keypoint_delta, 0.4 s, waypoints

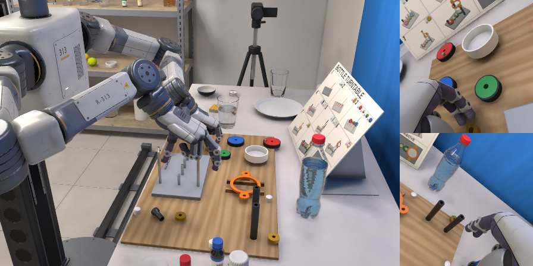R -23 477 775, 0 100 0, 98 0 -18, 96, tips 15 -12 123, 24 105 124, 6 106 125, -10 40 66, -22 39 60. L 25 660 1171, 0 100 0, -99 0 -17, 27, tips 15 -25 125, 24 -67 125, 6 -67 125, -10 -40 66, -22 -39 59. Camera 689, 0 46 89, 100 0 0

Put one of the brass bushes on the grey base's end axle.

Rt500500500i499500500m500500500r500500500l500500500 L500504500504500501496500499t500497500i500500500m500500500r500500500l500500500
